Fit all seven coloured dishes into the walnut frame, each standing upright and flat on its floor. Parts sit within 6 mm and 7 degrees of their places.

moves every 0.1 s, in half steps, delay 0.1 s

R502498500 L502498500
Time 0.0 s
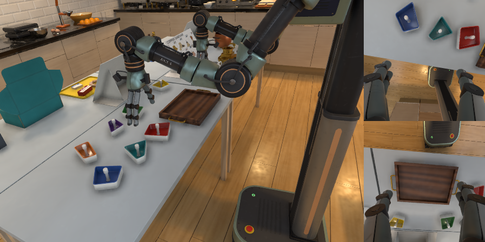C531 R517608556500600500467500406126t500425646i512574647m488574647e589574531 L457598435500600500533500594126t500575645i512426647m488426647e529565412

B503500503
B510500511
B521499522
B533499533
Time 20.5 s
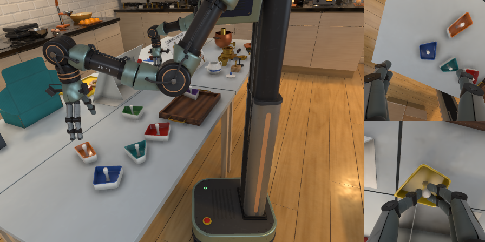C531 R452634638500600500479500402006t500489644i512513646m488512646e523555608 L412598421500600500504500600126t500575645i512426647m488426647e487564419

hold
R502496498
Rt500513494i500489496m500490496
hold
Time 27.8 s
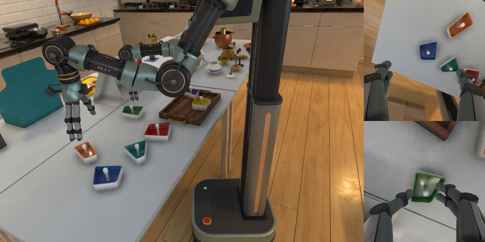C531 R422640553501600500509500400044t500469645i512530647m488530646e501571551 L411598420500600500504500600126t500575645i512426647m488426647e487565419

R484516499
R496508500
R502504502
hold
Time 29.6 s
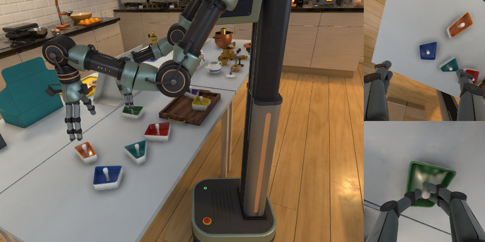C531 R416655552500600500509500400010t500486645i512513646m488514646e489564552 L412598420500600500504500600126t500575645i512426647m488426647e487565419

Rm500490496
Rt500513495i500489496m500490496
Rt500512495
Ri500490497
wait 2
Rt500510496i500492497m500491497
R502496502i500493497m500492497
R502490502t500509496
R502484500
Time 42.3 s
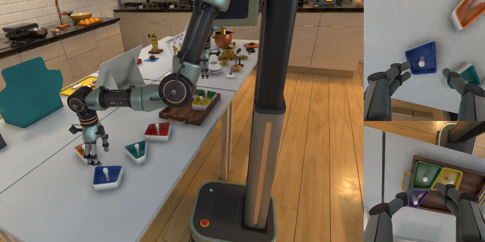C531 R523627581500600500482500402044t500469645i512530647m488530646e594537596 L413641427500600500518500598061t500545646i512466647m488466647e490571415

L504510496t500489500
L504504498t500498499i500504499m500504499
Lt500487497i500512497m500512497
L500500500t500498500i500501500m500501500
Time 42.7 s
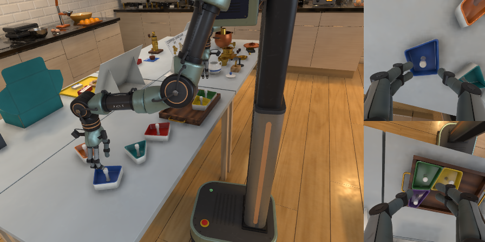C531 R523627581500600500482500402044t500469645i512530647m488530646e594537596 L413644427500600500518500598049t500536646i512470647m488470647e491572414

Lt500488498i500507499m500507499
Lt500501501i500495501m500495501
hold
hold
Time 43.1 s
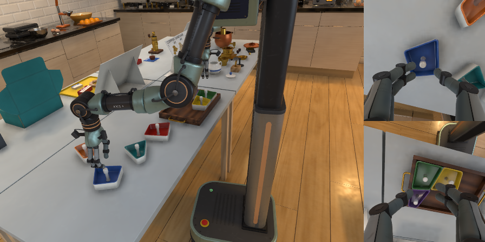C531 R523627581500600500482500402044t500469645i512530647m488530646e594537596 L413644427500600500518500598038t500529645i512474646m488474646e491572414

hold
L502498498
L502504498t500492500i500508500m500508500
L502518498t500488500i500511500m500511500
L502532498t500488500i500511500m500511500
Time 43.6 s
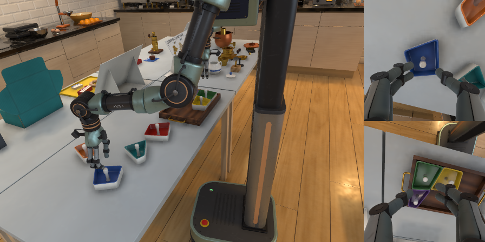C531 R523627581500600500482500402044t500469645i512530647m488530646e594537596 L413644427500600500518500598042t500530645i512471646m488471646e491572414

L502542498t500488500i500512500m500512500
L502542498t500497499i500502500m500502500
L502532498t500487495i500510497m500510497
L502518498t500496500i500504500m500504500
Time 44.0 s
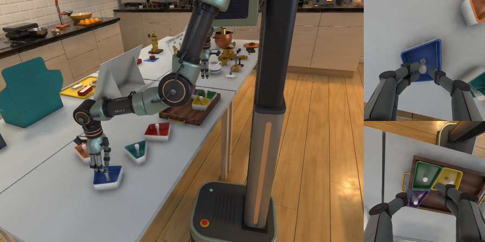C531 R523627581500600500482500402044t500469645i512530647m488530646e594537596 L413652427500600500518500598015t500517645i512484646m488484646e489571416

Lt500490497i500508498m500508498
Lt500482491i500514494m500515494
L502502500t500474485i500520490m500521490
Lt500477487i500517492m500519491
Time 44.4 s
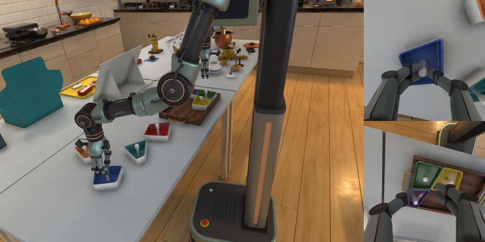C531 R523627581500600500482500402044t500469645i512530647m488530646e594537596 L413655427499600500518500598007t500512644i512488646m488487646e489571417

Li500517493
Lt500478488
hold
L500498498
L500492498
L500478498t500479489
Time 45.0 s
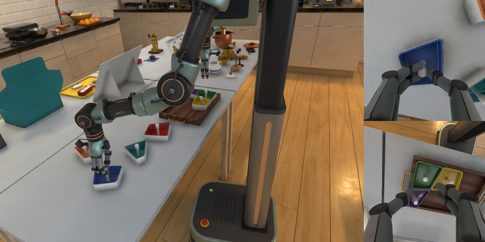C531 R523627581500600500482500402044t500469645i512530647m488530646e594537596 L413655427500600500518500598005t500511643i512489645m488488645e488571417

L502460498
L502442498t500480490i500516493m500517493
L502430498
L502426500
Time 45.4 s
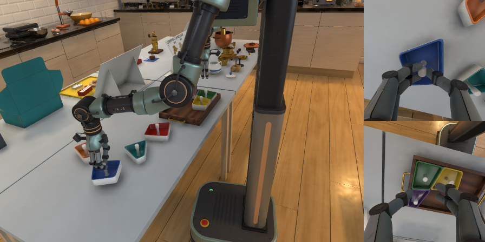C531 R522627581500600500482500402044t500469645i512530647m488530646e594537596 L413646426500600500518500598006t500511644i512488645m488488645e491572415

L502434500t500481490i500515493
L502448500t500482491i500515494m500516493
L500464498t500483491i500514494
L500480498m500515493
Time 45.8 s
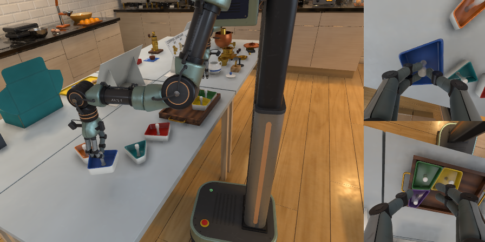C531 R523626581500600500482500402044t500469645i512530647m488530646e594537596 L413634427499600500518500598006t500511644i512488646m488488646e492572412

Lt500484492i500513494m500515494
hold
hold
hold
L502496500m500514494
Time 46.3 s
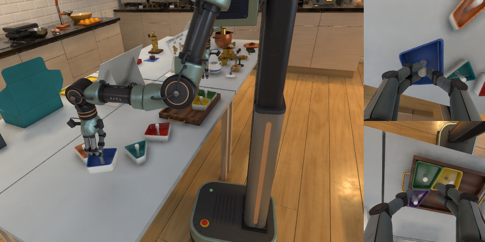C531 R523627581500600500482500402044t500469645i512530647m488530646e594537596 L413633426500600500518500598006t500511644i512488646m488487646e492571411

L504496500t500485492
hold
Li500512495
hold
hold
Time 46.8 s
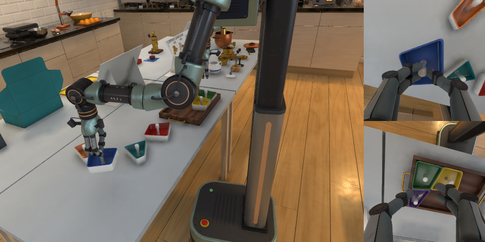C531 R523627581500600500482500402044t500469645i512530647m488530646e594537596 L414632427500600500518500598006t500511644i512488646m488487646e492571411

B499500498
B498502492
L502496498 B496504482
B493506472
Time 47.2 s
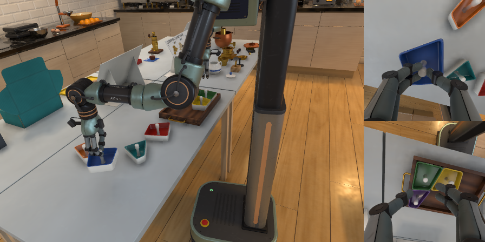C531 R524627581500600500481500402044t500469645i512530647m488530646e595537595 L413633428500600500519500598006t500511644i512488646m488487646e492571412

B491508463
B489510454
B487513445
B485514439
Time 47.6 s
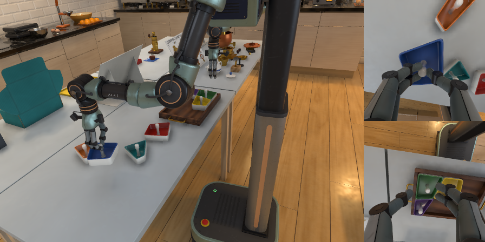C531 R537627579500600500471500404044t500469645i512530647m488530646e609537586 L411632438500600500529500596006t500511644i512488646m488487646e487571414

B484516432
B483516427
B482518422
B481518419
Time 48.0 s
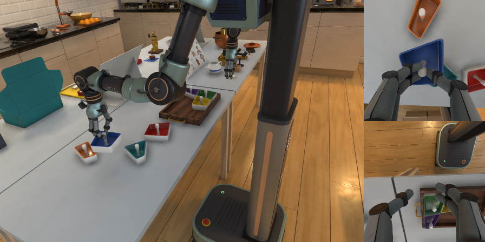C531 R560627572500600500453500412044t500469645i512530647m488530646e633537565 L410632457500600500547500588006t500511644i512488646m488487646e480571419

B480520416
B480520415
B480520414
B481519416
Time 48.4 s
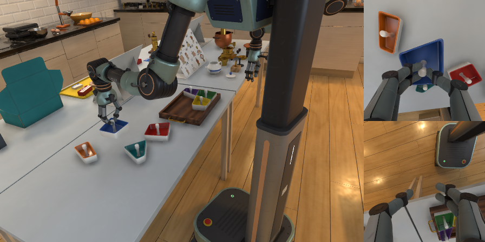C531 R587627557500600500434500425044t500469645i512530647m488530646e656537533 L414632482500600500566500575006t500511644i512488646m488487646e473571428

B481519417
B482518423
B483517426
B484515432
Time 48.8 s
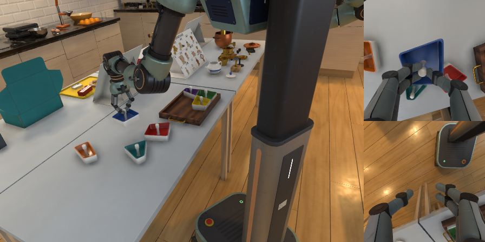C531 R609627536500600500418500443044t500469645i512530647m488530646e670537497 L423632504500600500582500557006t500511644i512488646m488487646e468571438

B486513440
B487512446
B490510455
B491508463
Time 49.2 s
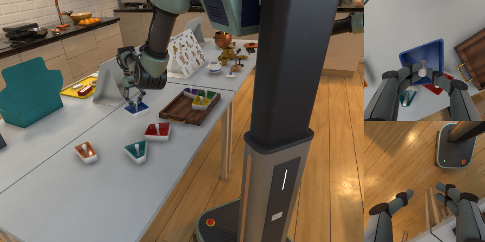C531 R622626517500600500409500459044t500469645i512530647m488530646e675537467 L433632519500600500591500541006t500511644i512488646m488487646e465571446

B493506473
B495504483
B499502493
hold
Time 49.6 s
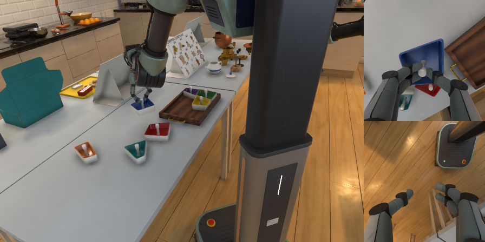C531 R627626508500600500406500467044t500469645i512530647m488530646e676537453 L439632525500600500594500533006t500511644i512488646m488487646e465571450

hold
hold
hold
hold
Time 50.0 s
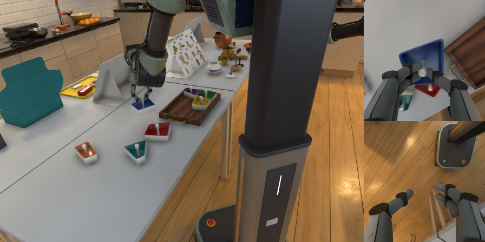C531 R627627508500600500406500467044t500469645i512530647m488530646e676537453 L439633526500600500594500533006t500511644i512488646m488487646e465571451

hold
hold
hold
L504498500500508500500
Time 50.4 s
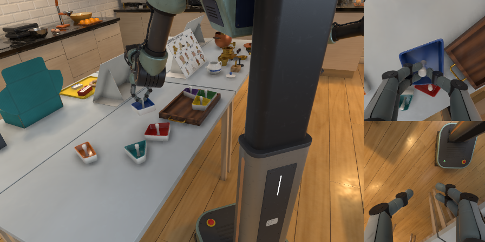C531 R627626508500600500406500467044t500469645i512530647m488530646e676537453 L439632526500600500594500533006t500511644i512488646m488487646e465571450

L510496503500520500500
L521496508500540500500
L529496514502558500500
L537498519502572500500
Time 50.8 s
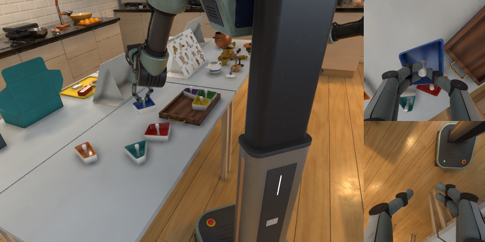C531 R627626508500600500406500467044t500469645i512530647m488530646e676537453 L441632527500600500598500519006t500511644i512488646m488487646e466572451

L542496522502582500500
L544496522500586500500
L542496522500588500500
L542498522502588500500
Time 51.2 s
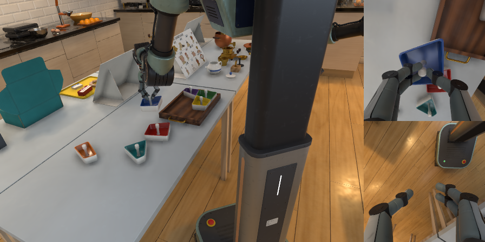C531 R627627508500600500406500467044t500469645i512530647m488530646e676537453 L450632532501600501593500464006t500511644i512488646m488487646e473573455

L545498520502588500500
L545496520502586500500
L544496522502588500500
L542496522502588500500
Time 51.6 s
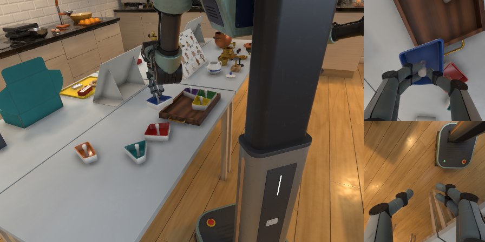C531 R627627508500600500406500467044t500469645i512530647m488530646e676537453 L459632536501600501554500416006t500511644i512488646m488487646e480573459

L542496522502588500500
L542498522502588500500
L543498520502586502500
L539502519504578502500
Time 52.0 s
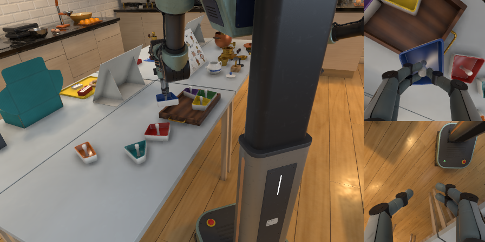C531 R627627508500600500406500467044t500469645i512530647m488530646e676537453 L468632541502600501494501400006t500511644i512488646m488487646e487573463

L533510517504568500500
L523522510502550500500
L514532505500530500500
L506528500500514500500
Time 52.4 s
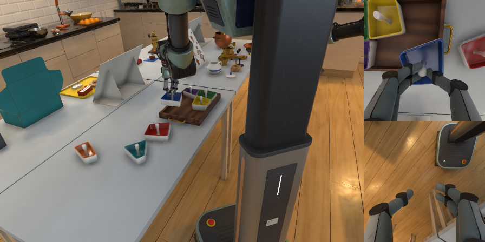C531 R627627508500600500406500467044t500469645i512530647m488530646e676537453 L475635545502600502448503415006t500511644i512488646m488487646e492572466

L500516500
L498504498
hold
hold
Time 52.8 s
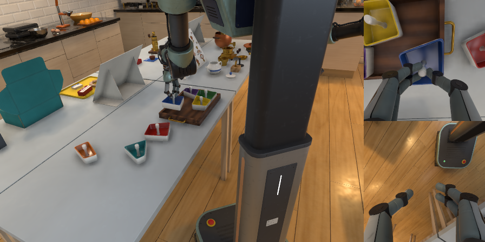C531 R627627508500600500406500467044t500469645i512530647m488530646e676537453 L476640546502600502443503418006t500511644i512488646m488487646e492571467

L500498498
hold
hold
hold
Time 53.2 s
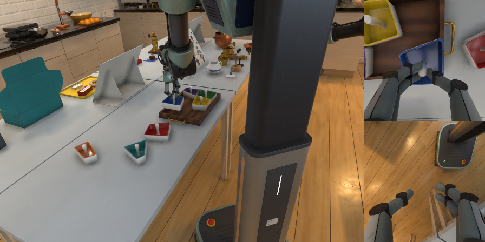C531 R627627508500600500406500467044t500469645i512530647m488530646e676537453 L476640545502600502443503418006t500511644i512488646m488487646e492571467

hold
hold
L498496498
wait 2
L498498496500502500500
L498502494
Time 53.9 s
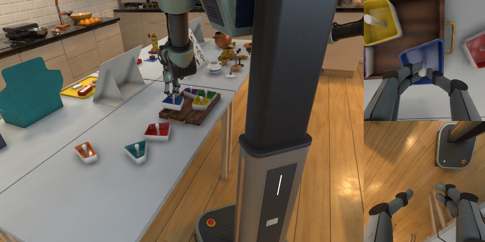C531 R627627508500600500406500467044t500469645i512530647m488530646e676537453 L476640546502600502443503418006t500511644i512488646m488487646e492571467

L498508494500502498500
L498512496
L498518498
L500524498
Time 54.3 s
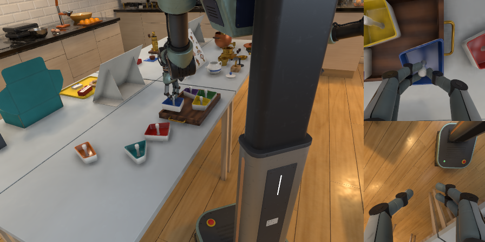C531 R627627508500600500406500467044t500469645i512530647m488530646e676537453 L475642545503600502442503419006t500511644i512488646m488487646e491571467

L500526498
L500526498
L498522498
L498518496
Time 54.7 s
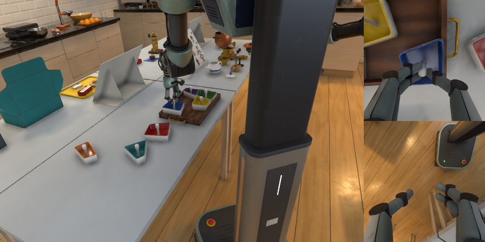C531 R627627508500600500406500467044t500469645i512530647m488530646e676537453 L476648545503600502442503419006t500511644i512488646m488487646e491571468

L498512498502500500500
L498506498
hold
hold
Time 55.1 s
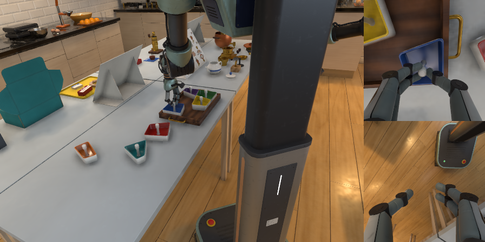C531 R627627508500600500406500467044t500469645i512530647m488530646e676537453 L475651545503600502442504419006t500511644i512488646m488487646e490571469

hold
L500498498t500492497i500506498m500508497
L500498498500498500500t500501500i500501500m500501500
Lt500502500i500499500m500498500
L498496496t500502500i500497500m500497500
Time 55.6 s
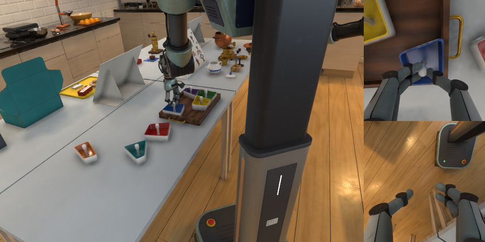C531 R627627508500600500406500467044t500469645i512530647m488530646e676537453 L476651545503600502443503418008t500513644i512488646m488487646e490570469

L498490496t500503500i500496500m500496500
L498478498500502500500t500508500i500491500m500492500
L500458498t500516501i500482500m500483500
L498446496500500500500t500515501i500485500m500487500
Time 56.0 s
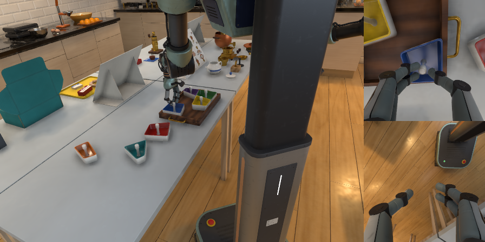C531 R627627508500600500406500467044t500469645i512530647m488530646e676537453 L475648545502600502442503419020t500518644i512481646m488481646e490571468

L489452489500496500500i500491500
L476468478500492500500
L453486460500484500500t500502500
L433494442498476500500
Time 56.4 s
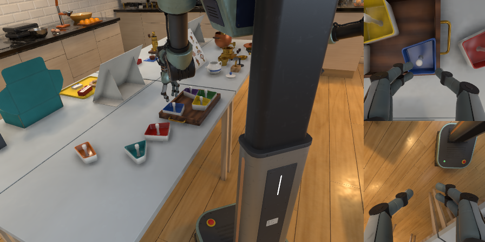C531 R627627508500600500406500467044t500469645i512530647m488530646e676537453 L472640542502600503445503416044t500531645i512470646m488470646e490572464

L414498427498470500500
L402500418500466500500
L395500413500462500500
L395500413500462500500
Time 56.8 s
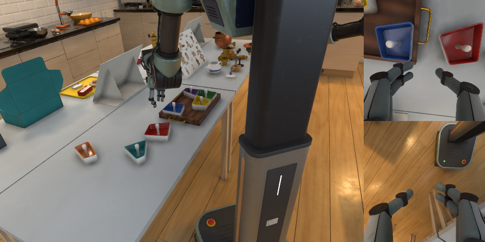C531 R627627508500600500406500467044t500469645i512530647m488530646e676537453 L454640527501600503466503406044t500531645i512470646m488470646e478575452

L399498415498464500500
L399498413498464500500
L399498413498464500500
L399500413500464500500
